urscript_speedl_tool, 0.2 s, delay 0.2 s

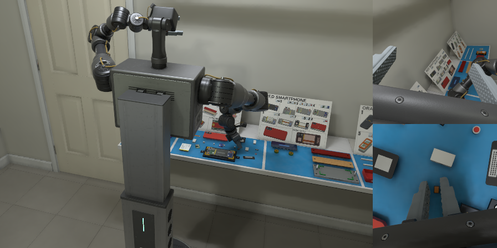R 352 1006 1627, 47 87 15, 29 0 -96, 17. L -29 298 1600, 98 7 20, 15 42 -89, 110. Base. Camera 1033, 1 47 88, 100 -3 0

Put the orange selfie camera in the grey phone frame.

speedl(in_tool([-0.004, 0.000, 0.005, -0.15, 0.02, 0.21]), a=5) # right
rq_move(215) # right
speedl(in_tool([0.000, 0.000, 0.000, 0.00, 0.00, 0.00]), a=5) # left
rq_move(0) # left
set_base([0.000, 0.000, 0.00])
